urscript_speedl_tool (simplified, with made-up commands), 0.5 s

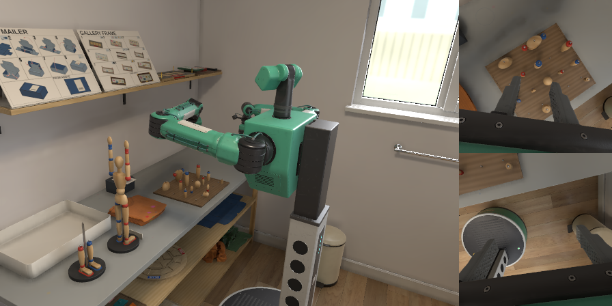R 132 648 1969, 0 100 0, 48 0 88, 110. L -196 572 1820, -18 88 45, 93 0 38, 41. Base. Camera 927, 2 34 94, 100 -6 0

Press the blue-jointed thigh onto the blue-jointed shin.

right: speedl(in_tool([-0.001, 0.000, 0.000, 0.00, 0.00, 0.00]), a=5)
right: rq_move(0)
left: speedl(in_tool([-0.061, 0.038, 0.228, -0.02, 0.02, 0.04]), a=5)
left: rq_move(160)
set_base([0.000, 0.000, 0.000])
